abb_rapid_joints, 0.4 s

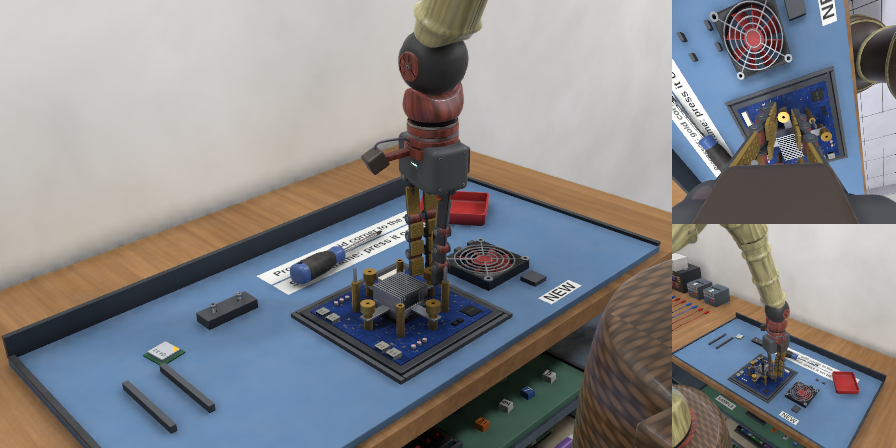R joints -9 11 41 103 0 24 103, 484 74 69, 0 0 -100, -100 6 0, 23. Torso joints 253. Camera -304 622 596, 80 -41 -43, -48 -88 -4
MoveAbsJ [-9.2,11.1,41.2,103.2,-0.4,24.0,102.9], vmax, fine, tool0;
g_MoveTo 23.3;
Set_torso [253.3];

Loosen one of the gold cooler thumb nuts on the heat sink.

MoveAbsJ [-9.3,11.1,41.2,103.2,0.0,24.0,155.0], vmax, fine, tool0;
g_MoveTo 8.3;
